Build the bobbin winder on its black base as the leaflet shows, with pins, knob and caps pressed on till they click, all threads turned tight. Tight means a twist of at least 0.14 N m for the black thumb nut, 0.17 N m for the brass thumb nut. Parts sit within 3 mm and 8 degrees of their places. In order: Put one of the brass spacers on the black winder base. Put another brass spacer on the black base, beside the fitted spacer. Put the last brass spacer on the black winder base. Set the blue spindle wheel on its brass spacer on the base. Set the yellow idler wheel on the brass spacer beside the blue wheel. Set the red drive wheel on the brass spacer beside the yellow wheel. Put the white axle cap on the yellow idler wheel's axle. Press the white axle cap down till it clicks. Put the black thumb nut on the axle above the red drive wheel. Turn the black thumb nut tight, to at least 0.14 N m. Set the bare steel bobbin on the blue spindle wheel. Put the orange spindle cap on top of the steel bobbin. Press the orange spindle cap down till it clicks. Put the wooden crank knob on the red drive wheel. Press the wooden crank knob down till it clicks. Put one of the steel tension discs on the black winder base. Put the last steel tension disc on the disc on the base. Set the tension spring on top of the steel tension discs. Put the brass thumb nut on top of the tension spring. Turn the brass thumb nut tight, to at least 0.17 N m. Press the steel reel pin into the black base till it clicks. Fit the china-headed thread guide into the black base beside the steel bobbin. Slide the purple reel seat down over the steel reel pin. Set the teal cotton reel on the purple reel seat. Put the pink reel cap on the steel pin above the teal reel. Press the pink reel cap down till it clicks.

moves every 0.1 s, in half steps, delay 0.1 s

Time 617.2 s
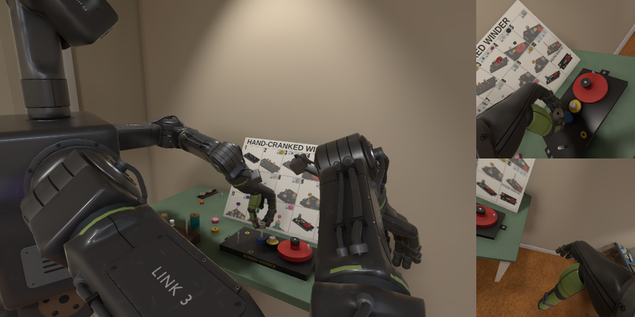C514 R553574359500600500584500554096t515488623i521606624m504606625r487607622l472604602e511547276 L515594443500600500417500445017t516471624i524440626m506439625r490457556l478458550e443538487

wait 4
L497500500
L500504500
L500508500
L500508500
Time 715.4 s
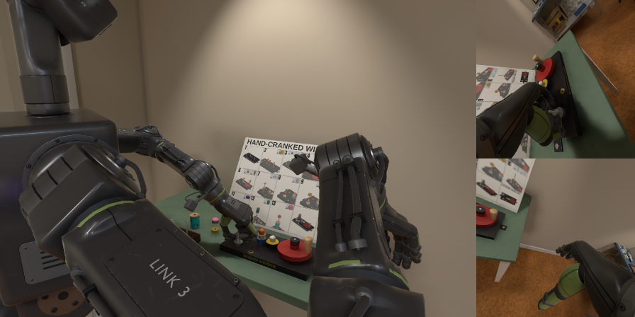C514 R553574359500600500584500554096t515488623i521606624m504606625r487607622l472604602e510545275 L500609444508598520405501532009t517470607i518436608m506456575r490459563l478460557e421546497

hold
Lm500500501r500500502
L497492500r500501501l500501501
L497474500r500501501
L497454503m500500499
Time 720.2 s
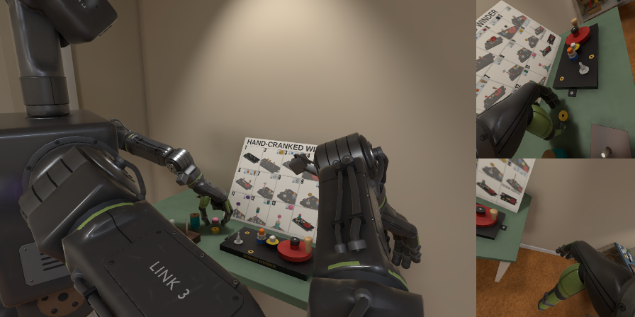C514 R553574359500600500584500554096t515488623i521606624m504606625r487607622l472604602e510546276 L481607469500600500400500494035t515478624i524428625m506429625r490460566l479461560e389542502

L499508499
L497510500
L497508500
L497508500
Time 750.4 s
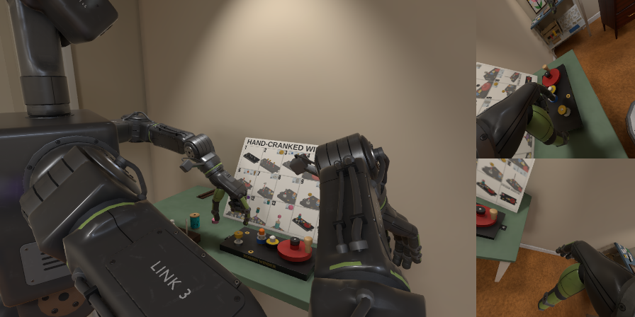C514 R553574359500600500584500554096t515488623i521606624m504606625r487607622l472604602e510546275 L493593445500600500407500538046t515496623i515413622m506457575r490460566l479461560e411536501

L447500515500516500500t501489487i501510491
L447502513500516500500t501488492i501509498
L448502514500514500500t501490497i502512500
L447500515500514500500t501488499i501508500
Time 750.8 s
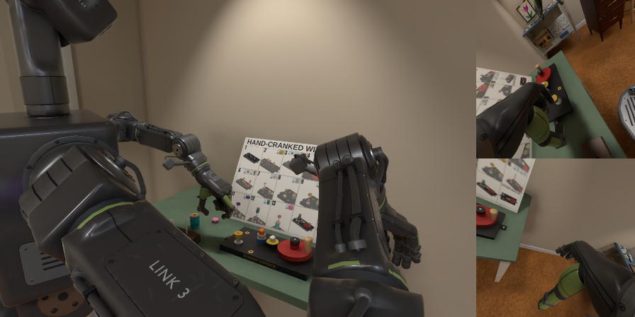C514 R553574359500600500584500554096t515488623i521606624m504606625r487607622l472604602e510546275 L482593448500600500413500549025t516482608i516427608m506457575r490460566l479461560e398536503

L445500514500516500500i501506499
L448500514500516500500
L448500514500516500500i500501500
L450500513499514501500t500502498i501506498m500500499r500500499l500500499
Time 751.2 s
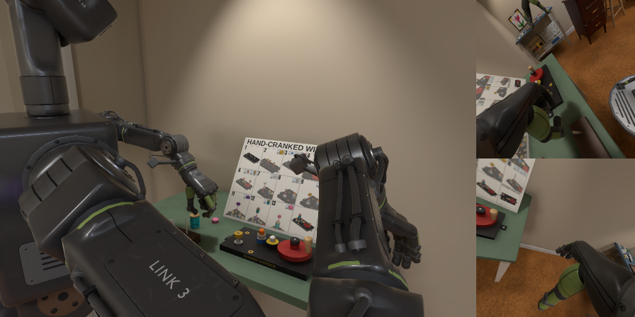C514 R553574359500600500584500554096t515488623i521606624m504606625r487607622l472604602e510546276 L471594452501600500419500558009t517471607i518436608m506457574r490460566l479461560e386535502

L453500513499514501500t500499500i500501500m500499500r500500501l499500500
L467498508500510500500t501497498i501505498m500500499r500500499l500500499
L486498505t500501501i499498501r499500500
Lt500501501m500500501l501500500
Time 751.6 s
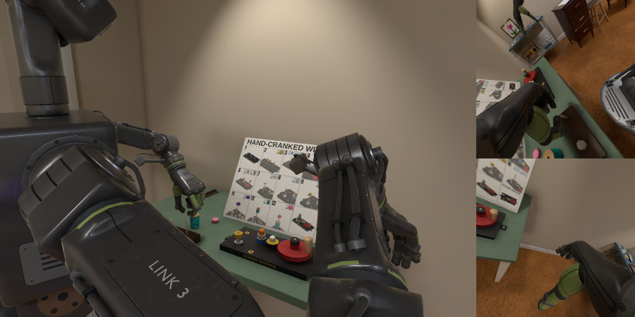C514 R553574359500600500584500554096t515488623i521606624m504606625r487607622l472604602e510546276 L461594454501600500425501566007t517470606i518439607m506456574r490460566l478461559e376535500

Lt500500501m500500501r500500501l500500501
hold
hold
hold
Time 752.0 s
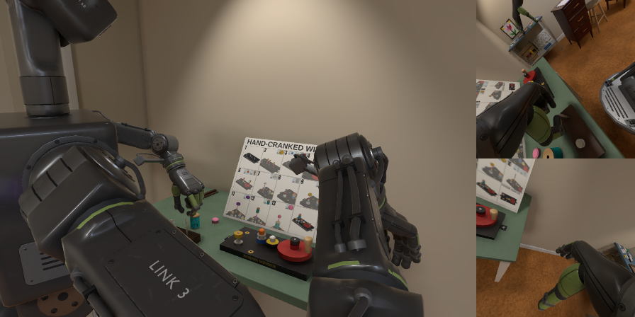C514 R553574359500600500584500554096t515488623i521606624m504606625r487607622l472604602e510546276 L461594454500600500425500566007t518469606i518438608m506457574r490460566l478461560e375535500

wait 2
L500518500
L500534500
L500540500e513504502
L501536501
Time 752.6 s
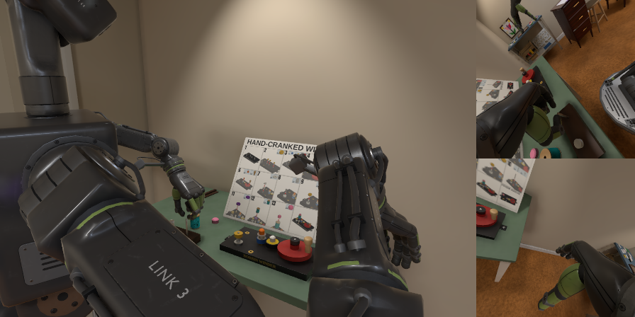C514 R553574359500600500584500554096t515488623i521606624m504606625r487607622l472604602e510546276 L461598454500600500425500566007t518469606i518438608m506457574r490460566l478461560e376536500

L500522500
hold
hold
Lt500495500i501505500
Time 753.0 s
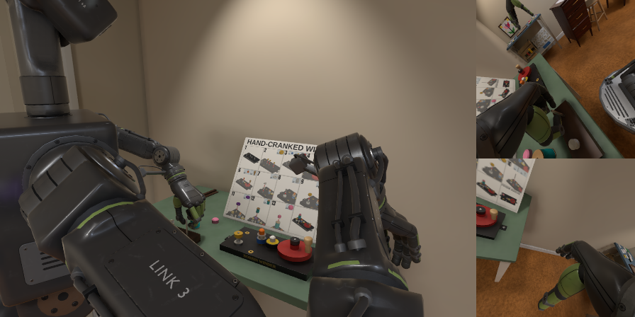C514 R553574359500600500584500554096t515488623i521606624m504606625r487607622l472604602e510546276 L461603454500600500425500566007t518469606i518437608m506457574r490460566l478461560e377536500

hold
Li501505500
Li500505500
Lt500499500i500505500
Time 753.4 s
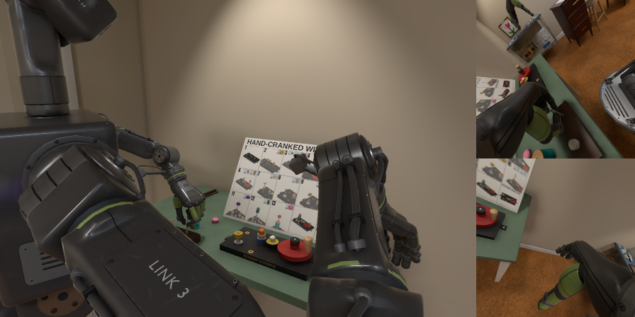C514 R553574359500600500584500554096t515488623i521606624m504606625r487607622l472604602e510546276 L461603454500600500425500566000t518464606i519443608m506457574r490460566l478461560e377536500

Lt500499500i500505500
Lt500498500i501504500
Lt500500499i500501499
Lt501498498i501503498m500500498r500500498l501500498
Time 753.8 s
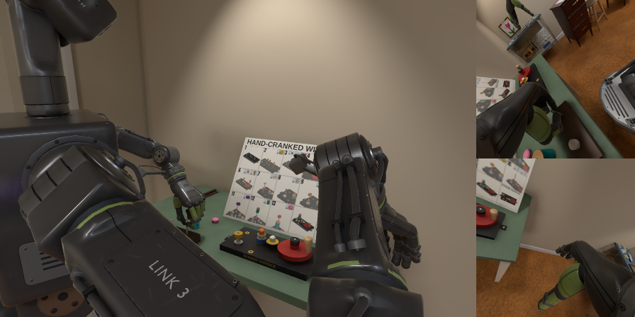C514 R553574359500600500584500554096t515488623i521606624m504606625r487607622l472604602e510546276 L461603454500600500425500566000t518464607i519447609m506457574r490460566l478461560e377536500

Lt501495496i501505496m500500497r500500497l501500497
Lm500500497
Lt500494497i501506497m500500497r500500497l501500497
Lm500500497r500500497
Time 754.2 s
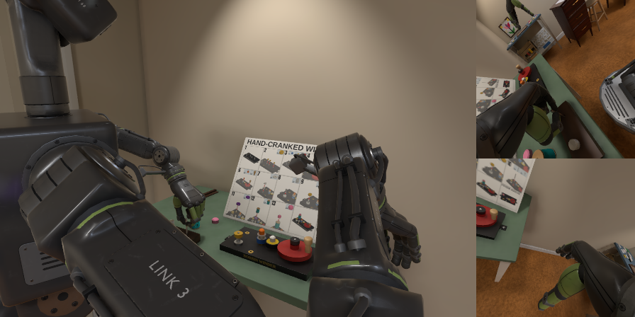C514 R553574359500600500584500554096t515488623i521606624m504606625r487607622l472604602e510546276 L461603454500600500425500566000t518463605i519447607m506457571r490460563l479461557e377536500

Lt500495498m500500497l501500498
Lm500500497r500500497l500500498
Lm500500497l500500498
hold
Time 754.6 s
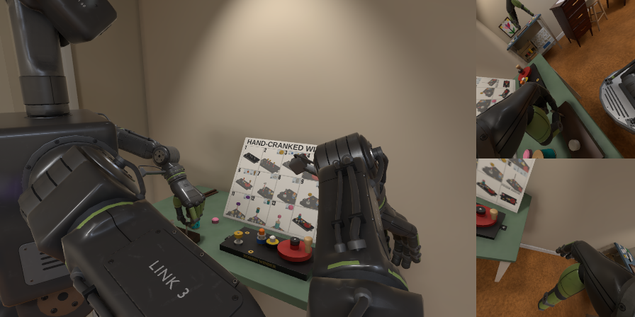C514 R553574359500600500584500554096t515488623i521606624m504606625r487607622l472604602e510546276 L461603454500600500425500566000t518463606i520447608m507457568r490460560l479461554e377536500

L499492501m500500497r500499497l500499498
L499478501
L500468500
L499466499m500499498r499499499l500499499
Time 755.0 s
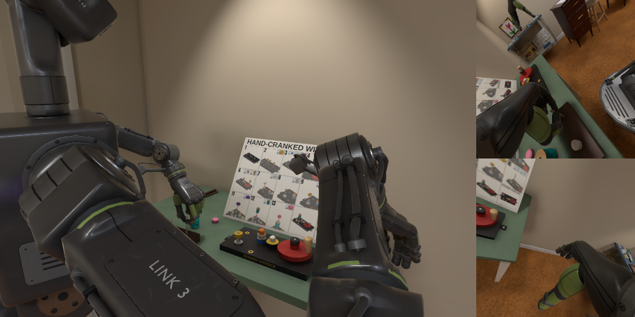C514 R553574359500600500584500554096t515488623i521606624m504606625r487607622l472604602e510546276 L461600455501600500425500566000t518463606i519447608m507457564r491459557l479460552e377536500

L503472500501496501500
L513478502500490500500
L527486503500480500500t501494498r500498499l500499499
L541494507500470500500
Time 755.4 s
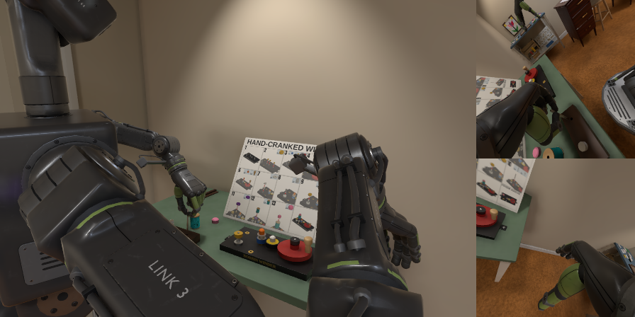C514 R553574359500600500584500554096t515488623i521606624m504606625r487607622l472604602e510546276 L463595455500600500421500562000t517463606i519448608m507456563r490458557l478459551e377535500

L549498507500464500500
L549500507500462500500
L548500506500462500500
L548500506500462500500
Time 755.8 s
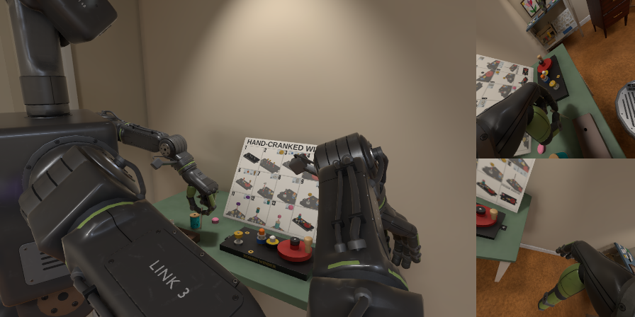C514 R553574359500600500584500554096t515488623i521606624m504606625r487607622l472604602e510546276 L474595456500600500408500539000t517463606i519447608m507456563r490457556l478458551e385535502

L548498506500462500500
L548498508501462499500e552502502
L548498508501462499500
L548498506500464500500
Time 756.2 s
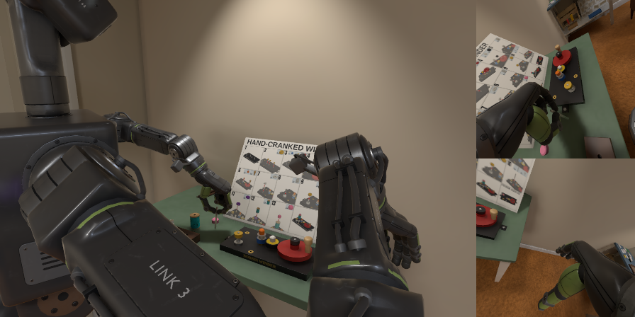C514 R553574359500600500584500554096t515488623i521606624m504606625r487607622l472604602e510546276 L485595458500600500401500512000t517463606i519447608m507456563r490457556l478458551e396536503

L548500506500464500500
L546500507500462500500
L548500508501462499500
L549500507501462499500
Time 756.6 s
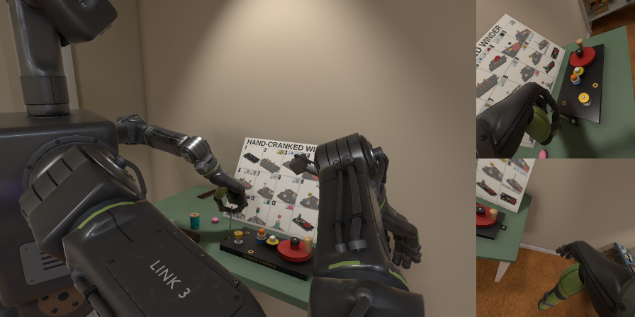C514 R553574359500600500584500554096t515488623i521606624m504606625r487607622l472604602e510546276 L496595460499600500401499484000t517463606i519447608m507456563r490457556l478458551e408538502

L546500507500464500500
L544498507500466500500e559502482
L532498503501474499500e546496486
L514498501501486499500e523496493
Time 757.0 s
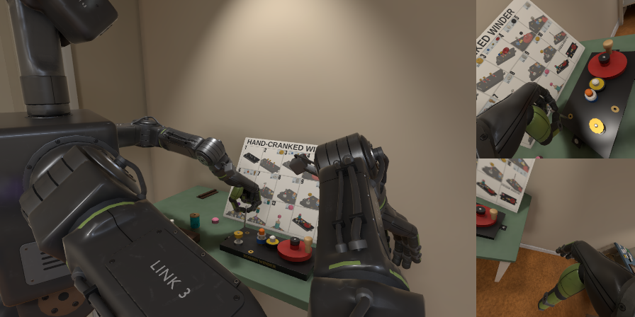C514 R553574359500600500584500554096t515488623i521606624m504606625r487607622l472604602e510546275 L506595461500600500409500459000t517463606i519447608m507456563r490457556l478458551e421540498

Le506502498
hold
L496498501
hold
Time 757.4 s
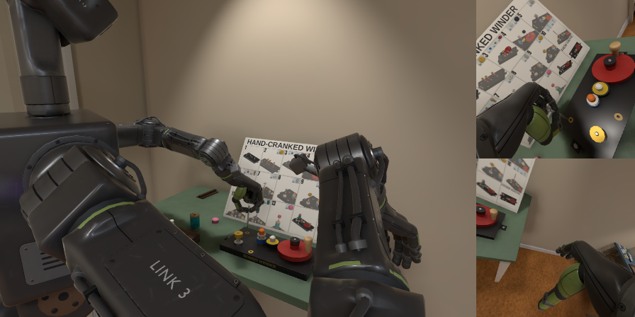C514 R553574359500600500584500554096t515488623i521606624m504606625r487607622l472604602e510546275 L507595461500600500411500455000t517463606i519447608m507456563r490457556l478458551e424540497

hold
hold
Lt502495498i501506496m500499500
hold
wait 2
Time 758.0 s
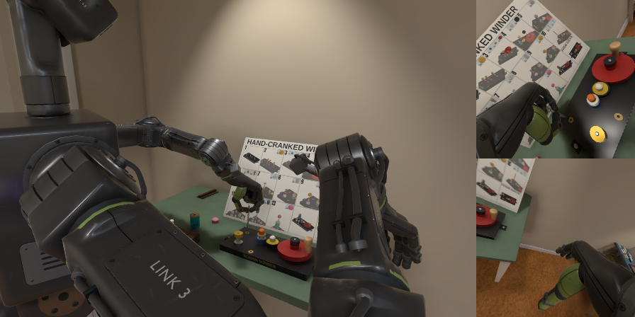C514 R553574359500600500584500554096t515488623i521606624m504606625r487607622l472604602e510546275 L507595461500600500410500456000t518463606i520447608m507455563r490457556l478458551e424540497

hold
hold
L491510492506500492500
L485518486511500485500
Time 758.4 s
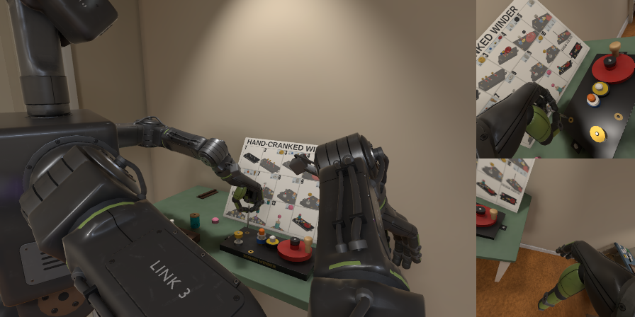C514 R553574359500600500584500554096t515488623i521606624m504606625r487607622l472604602e510546275 L507595461501600501410501455000t518463606i520447608m507455563r490457556l478458551e424540497

L487514488508500488500
hold
hold
hold
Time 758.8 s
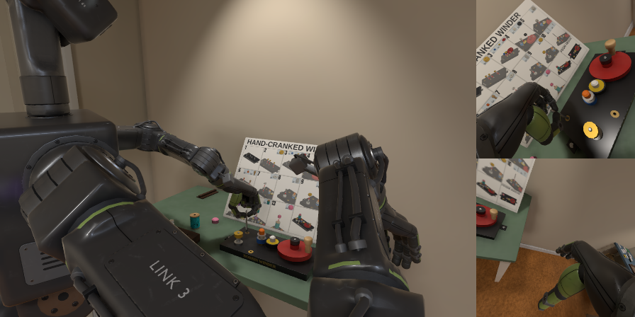C514 R553574359500600500584500554096t515488623i521606624m504606625r487607622l472604602e510546275 L505598459507600506411509456000t518463606i520447608m507455563r490457556l478458551e423543497

hold
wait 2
L499498501
L500500506
L501502507
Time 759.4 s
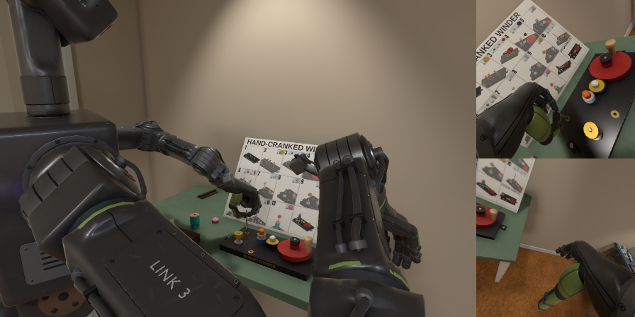C514 R553574359500600500584500554096t515488623i521606624m504606625r487607622l472604602e510546275 L506598459507600506411509456000t518463606i520447608m507455563r490457556l478458551e423543497

L501504507
L500504506
L497504503
L496504501
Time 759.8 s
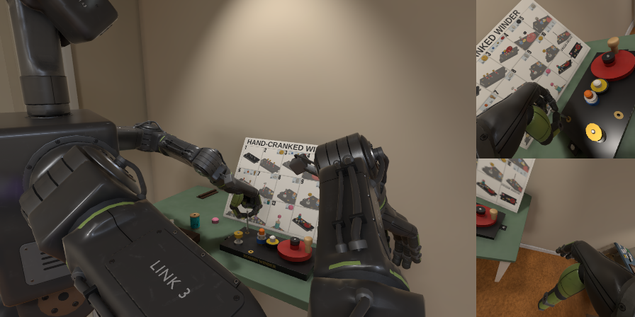C514 R553574359500600500584500554096t515488623i521606624m504606625r487607622l472604602e510546275 L506599461507600506411509456000t518463606i520447608m507455563r490457556l478458551e422543497

L497504500
L499504501
L497498500
hold
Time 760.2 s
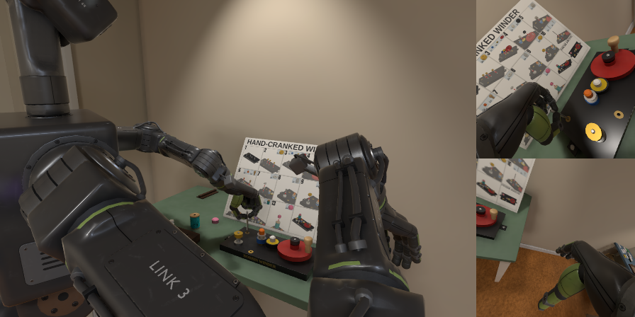C514 R553574359500600500584500554096t515488623i521606624m504606625r487607622l472604602e510546275 L506600461507600506411509456000t518463606i520448608m507455563r490457556l478458551e422544497

hold
L499498501
hold
hold
hold
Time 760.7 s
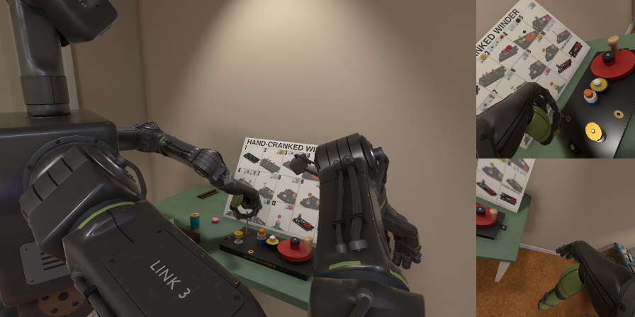C514 R553574359500600500584500554096t515488623i521606624m504606625r487607622l472604602e510546275 L506600461507600506411509456000t518463606i520448608m507455563r490457556l478458551e422544497

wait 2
L495492494
L494486490
hold
L497494497
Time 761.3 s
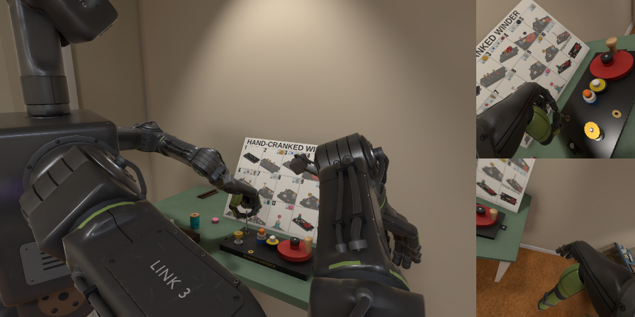C514 R553574359500600500584500554096t515488623i521606624m504606625r487607622l472604602e510546275 L506599460507600506411509456000t518463606i520448608m507455563r490457556l478458551e422543497

L497498500
hold
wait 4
L499498501
L500500506
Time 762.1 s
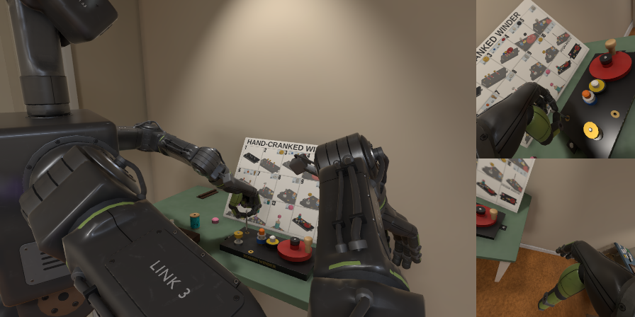C514 R553574359500600500584500554096t515488623i521606624m504606625r487607622l472604602e510546275 L506598459507600506411509456000t518463606i520448608m507455563r490457556l478458551e423543497

L500502508
L500504508
L498504507
L498502504
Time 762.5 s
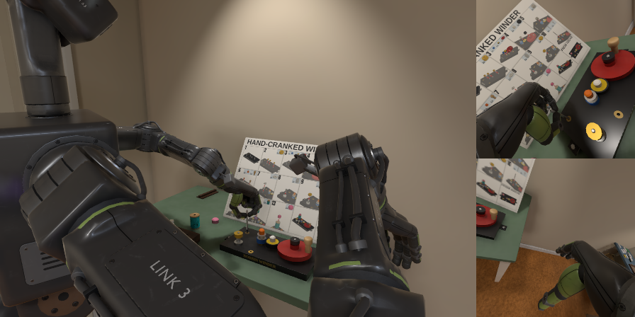C514 R553574359500600500584500554096t515488623i521606624m504606625r487607622l472604602e510546275 L506599461507600506411509456000t518463606i520448608m507455563r490457556l478458551e422544498

L499502501
L497502500
L497504500
L499504501
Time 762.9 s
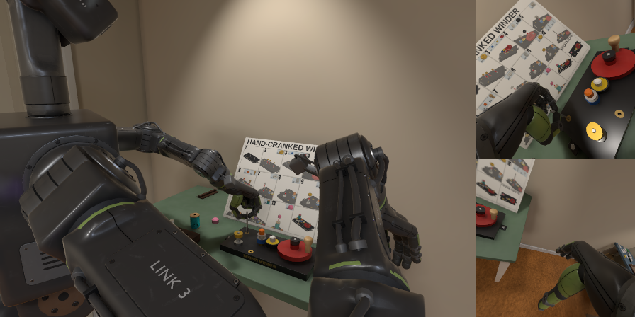C514 R553574359500600500584500554096t515488623i521606624m504606625r487607622l472604602e510546275 L506600461507600506411509456000t518463606i520448608m507455563r490457556l478458551e422544498

L499504501
L497504500
L497498500
hold
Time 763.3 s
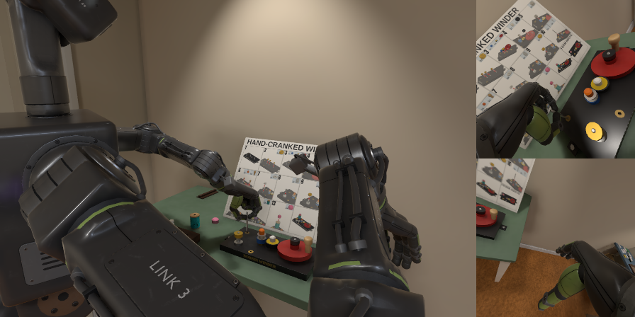C514 R553574359500600500584500554096t515488623i521606624m504606625r487607622l472604602e510546275 L506601461507600506411509456000t518463606i520448608m507455563r490457556l478458551e422545497

L499496501
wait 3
L497498500
hold
hold
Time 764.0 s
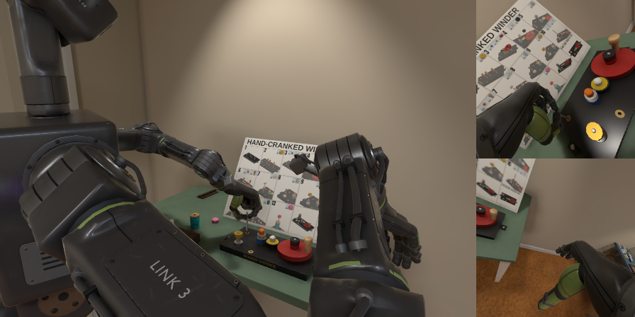C514 R553574359500600500584500554096t515488623i521606624m504606625r487607622l472604602e510546275 L506601461507600506411509456000t518463606i520448608m507455563r490457556l478458551e422544498

Lt502491495i501508494l500500501
Lt503488494i502511493
L499500499t502488494
L499504499i501512492
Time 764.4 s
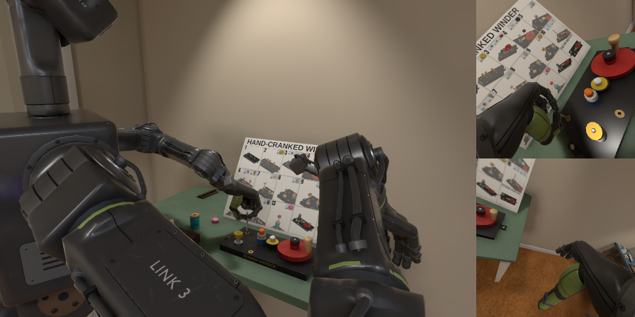C514 R553574359500600500584500554096t515488623i521606624m504606625r487607622l472604602e510546275 L506601461507600506411509456000t519463606i520448608m507455563r490457556l478458551e422545498

L499506499t502487493l501500500
L497506500t502489494i502510493
L497508500t502487493i502512492
hold
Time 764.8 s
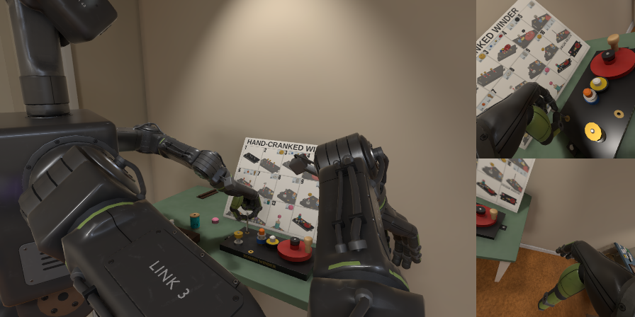C514 R553574359500600500584500554096t515488623i521606624m504606625r487607622l472604602e510546275 L506601461508600506411509456000t519463606i520448608m507455563r490457556l478458551e422545497

L497508500
hold
hold
hold
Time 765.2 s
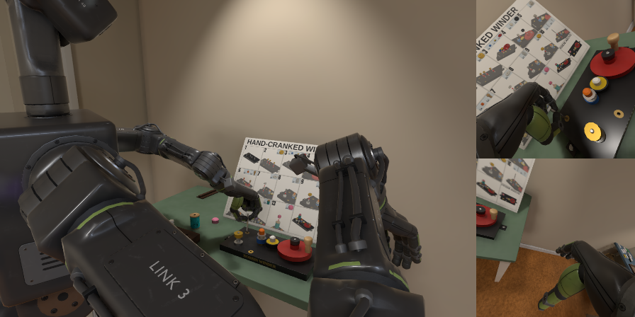C514 R553574359500600500584500554096t515488623i521606624m504606625r487607622l472604602e510546276 L506602461508600506411509456000t519463606i520448608m507455563r490457556l478458551e422545497

L496508501t502481489i503517488
L494514502t503476484i505522482
L493520501t503476483
L493522501
L496518501
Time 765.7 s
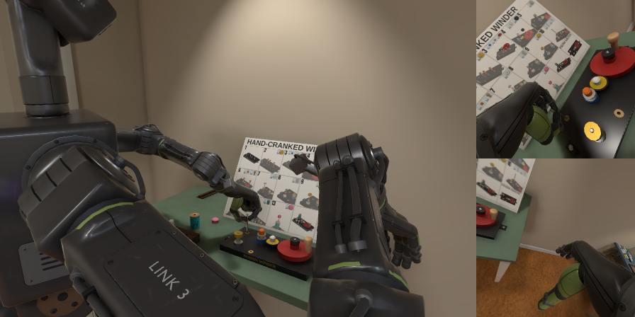C514 R553574359500600500584500554096t515488623i521606624m504606625r487607622l472604602e510546276 L506603461508600506411509456000t519463606i519447608m507455563r490457556l478458551e422546497

L496520501
L496522501499500501500
L494526502
hold
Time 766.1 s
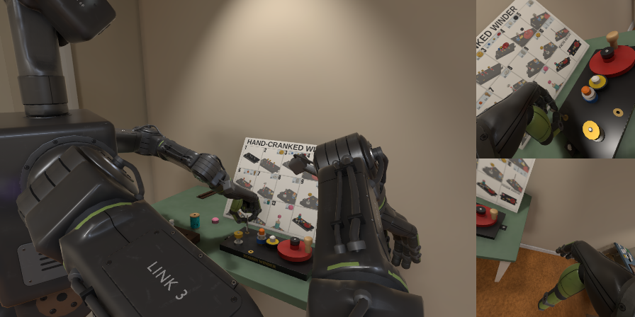C514 R553574359500600500584500554096t515488623i521606624m504606625r487607622l472604602e510546276 L506603461509599506411510456000t519463606i519447608m507455563r490457556l478458551e421547497

L494528502
hold
hold
L497508503500500503500
L494514502
